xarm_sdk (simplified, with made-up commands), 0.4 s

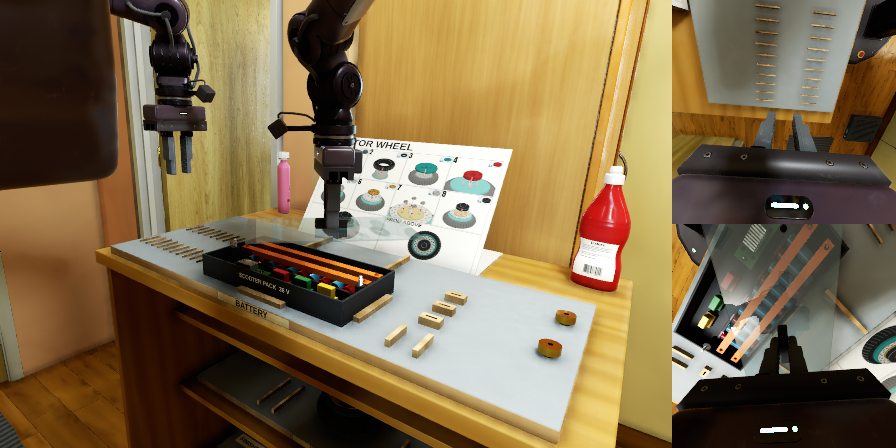R 512 -12 106, 0 0 -100, 69 72 0, 12. L 471 344 156, -1 0 -100, -100 -1 1, 23. Base. Camera -25 -410 280, 78 57 -26, 59 -80 3
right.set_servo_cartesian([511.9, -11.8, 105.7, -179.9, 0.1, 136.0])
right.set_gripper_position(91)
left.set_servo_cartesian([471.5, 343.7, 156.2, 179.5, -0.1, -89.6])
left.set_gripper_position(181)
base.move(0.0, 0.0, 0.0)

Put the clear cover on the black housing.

right.set_servo_cartesian([492.1, -10.2, 106.6, -179.8, 0.2, 168.6])
right.set_gripper_position(0)
left.set_servo_cartesian([471.0, 343.2, 156.5, 179.5, -0.1, -89.6])
base.move(0.0, 0.1, 0.0)
